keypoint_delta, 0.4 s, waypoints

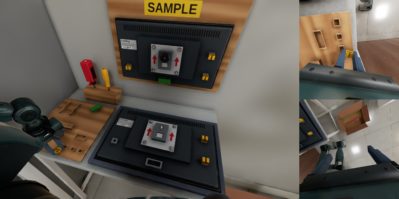R 409 213 35, 0 100 0, 91 0 -41, 110. L -357 500 284, 0 100 -1, -56 0 -83, 22. Base. Head 24 41. Camera 530, 0 66 75, 100 0 0

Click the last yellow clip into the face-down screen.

R500500500 L501495500505500508495500492
